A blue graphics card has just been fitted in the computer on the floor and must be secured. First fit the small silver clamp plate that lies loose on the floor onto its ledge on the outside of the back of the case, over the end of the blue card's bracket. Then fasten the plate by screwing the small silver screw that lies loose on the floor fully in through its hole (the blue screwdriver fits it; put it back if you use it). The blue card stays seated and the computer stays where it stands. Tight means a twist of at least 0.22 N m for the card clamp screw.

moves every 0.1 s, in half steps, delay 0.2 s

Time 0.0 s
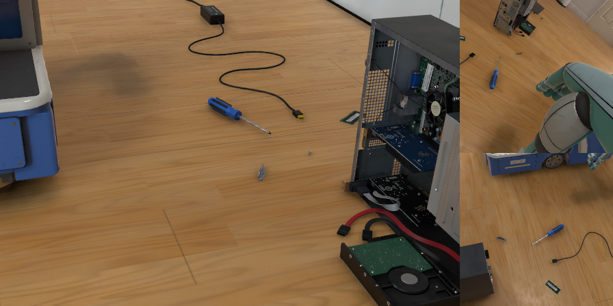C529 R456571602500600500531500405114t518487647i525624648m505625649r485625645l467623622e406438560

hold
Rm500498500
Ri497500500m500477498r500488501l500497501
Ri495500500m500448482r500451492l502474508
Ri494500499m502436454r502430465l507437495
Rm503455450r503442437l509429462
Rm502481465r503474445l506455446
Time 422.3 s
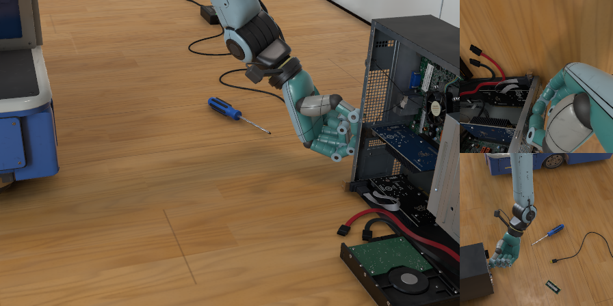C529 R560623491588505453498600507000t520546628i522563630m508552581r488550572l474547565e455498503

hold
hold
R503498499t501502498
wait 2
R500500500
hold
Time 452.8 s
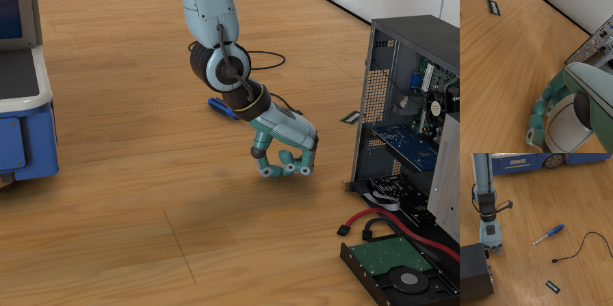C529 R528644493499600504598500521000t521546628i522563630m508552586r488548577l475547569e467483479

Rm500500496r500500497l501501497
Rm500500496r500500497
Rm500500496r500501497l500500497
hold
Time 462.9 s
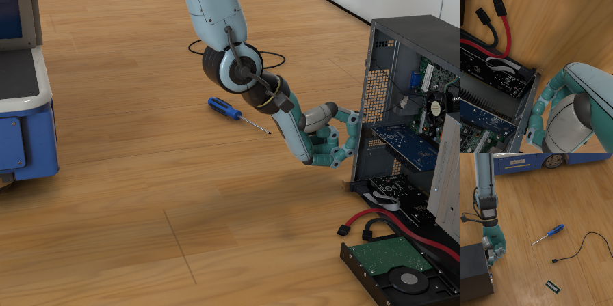C529 R558623492597507525493600502000t521546628i523563630m508553577r488551568l474549562e459489480

R500502500
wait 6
R501498503
hold
hold
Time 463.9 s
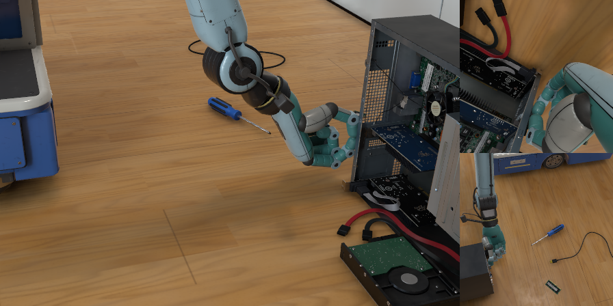C529 R558623492597507525493600502000t521546628i523563630m508553577r488551568l474549562e459489480

hold
hold
hold
R503500499
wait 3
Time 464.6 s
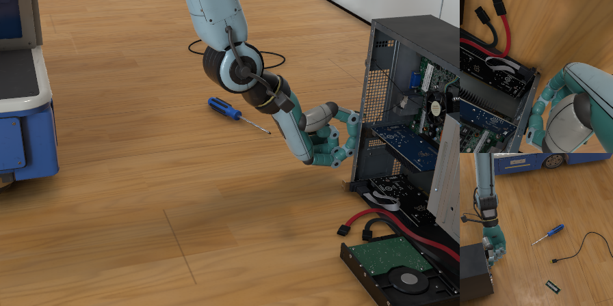C529 R558623492597507525493600502000t521546628i523563630m508553577r488551568l474549562e459489480

hold
R501498498
hold
hold
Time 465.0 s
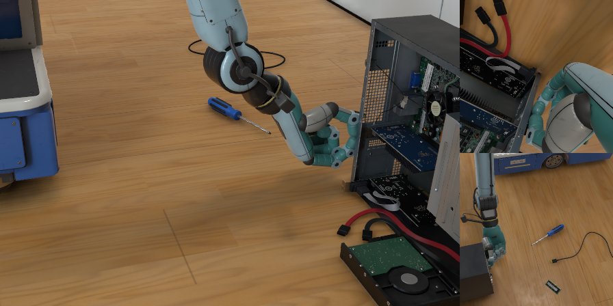C529 R558623492597507524493600502000t521546628i523563630m508553577r488551568l474549562e459489480

R500500500
hold
hold
hold
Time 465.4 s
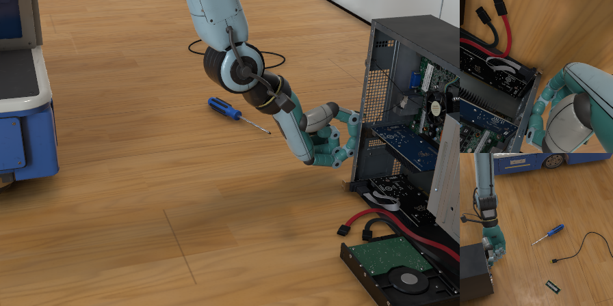C529 R559623492597507525493600502000t521546628i523563630m508553577r488551568l474549562e459489480

R500500500
hold
hold
hold
hold
R502500501
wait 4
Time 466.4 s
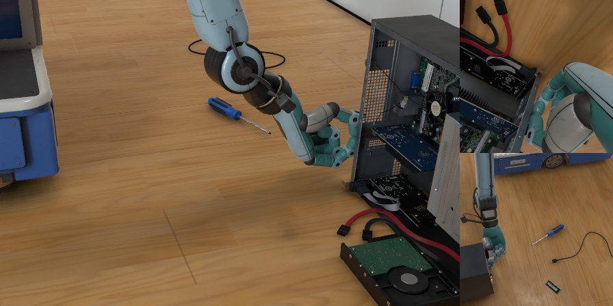C529 R559623492597507525493600502000t521546628i523563630m508553577r488551568l474549562e459490480

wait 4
R500498500
hold
hold
hold
R502500501
hold
hold
hold
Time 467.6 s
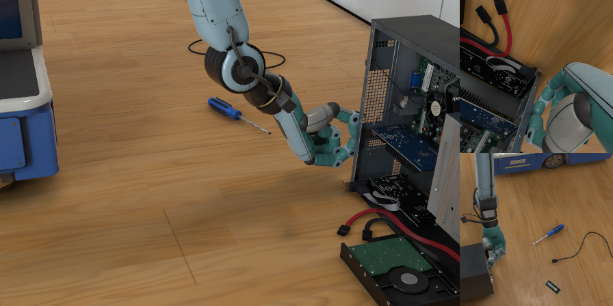C529 R559623492597507524493600502000t521546628i523563630m508553577r488551568l474549562e459490480

hold
R503498499
hold
hold
hold
hold
R500498500
hold
hold
hold
R500500500
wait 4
Rt501502499
Rm500500501r500499502l501500501
Ri500497498m500499503r500499503l501499502
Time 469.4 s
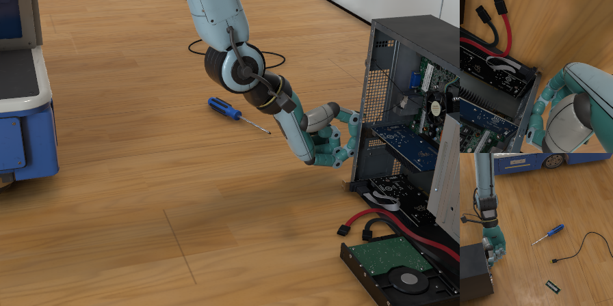C529 R559623492597507525493600502000t521546628i523563630m508553577r488551568l474549562e459490480

Rt500501499m500499504r500499503l501499503
Ri500498499m500499504r500499503l500499503
Rt500501500m500500503r500499503
Rm500500503l500500502
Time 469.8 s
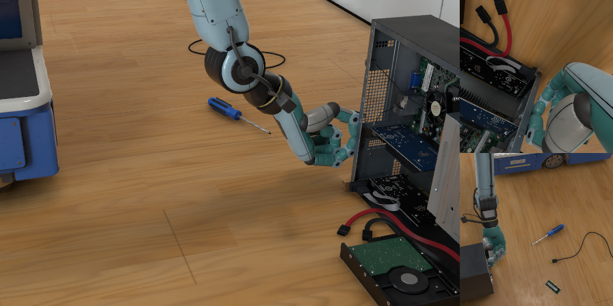C529 R559623492597507525493600502000t521546628i522563630m508552581r488549572l475548565e459490480

Rr500500502
Rm499500502l501500502
hold
Ri500499499m500500501
Rt500501500i500499500m501500500l500500499
Rt500499500i500501500
Rm500500499
Rt500498500i500502500m499500500
